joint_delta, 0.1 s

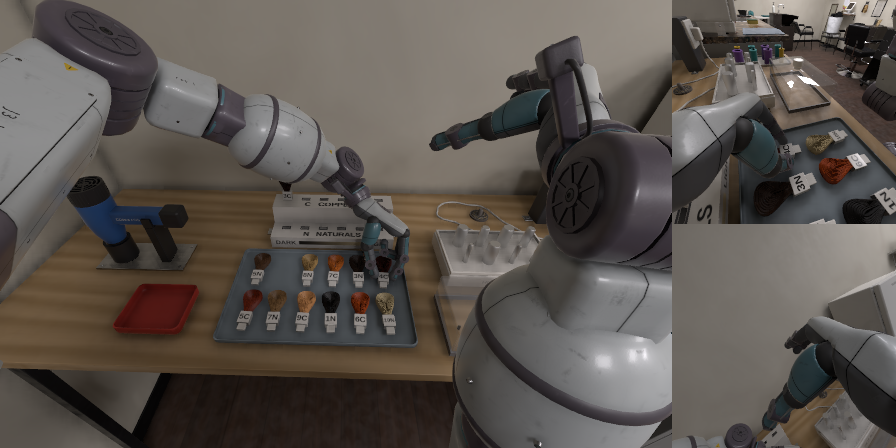R joints 62 -12 -17 139 -7 -89 60, 672 25 402, 62 68 -39, 79 -52 33, 119, tips 21 -14 152, 30 130 154, 6 130 155. L joints -46 143 44 85 -14 52 122, 692 128 24, -51 -16 -84, -34 94 3, 8, tips 22 -38 153, 23 -78 155, 9 -55 82. Torso joints 398. Camera 226 35 539, 71 32 -63, 42 -91 0

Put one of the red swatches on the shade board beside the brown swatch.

R500500500500500500500500t500500500 L510499498505501502504492t500495499i501505499m500500500
